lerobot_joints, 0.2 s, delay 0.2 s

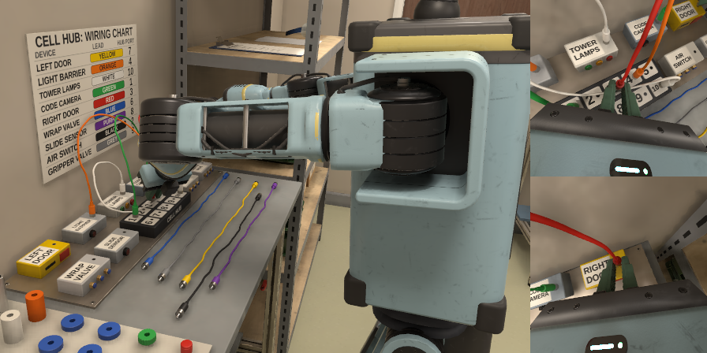R joints 80 17 -88 21 84 -33 5, 743 -323 61, 65 2 -76, 3 -100 0, 12. L joints 88 8 -110 72 50 -39 61, 593 -35 66, 58 -31 -76, -48 -88 -1, 12. Torso joints 520. Base. Camera -64 846 546, 35 -86 -36, -91 -40 6
{"right_j1.pos": 79.6, "right_j2.pos": 17.1, "right_j3.pos": -88.1, "right_j4.pos": 21.3, "right_j5.pos": 84.0, "right_j6.pos": -33.5, "right_j7.pos": 4.7, "right_grip.pos": 11, "left_j1.pos": 88.4, "left_j2.pos": 8.4, "left_j3.pos": -110.5, "left_j4.pos": 71.8, "left_j5.pos": 50.2, "left_j6.pos": -39.1, "left_j7.pos": 61.0, "left_grip.pos": 11, "t1.pos": 520.0, "forward.pos": 0.0, "left.pos": 0.0, "turn_left.pos": 0.0}

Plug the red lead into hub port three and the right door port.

{"right_j1.pos": 78.2, "right_j2.pos": 14.0, "right_j3.pos": -85.9, "right_j4.pos": 15.1, "right_j5.pos": 86.3, "right_j6.pos": -32.9, "right_j7.pos": -0.9, "right_grip.pos": 0, "left_j1.pos": 87.8, "left_j2.pos": 7.4, "left_j3.pos": -110.7, "left_j4.pos": 69.7, "left_j5.pos": 51.2, "left_j6.pos": -38.4, "left_j7.pos": 59.7, "left_grip.pos": 0, "t1.pos": 517.4, "forward.pos": 0.0, "left.pos": 0.0, "turn_left.pos": 0.0}
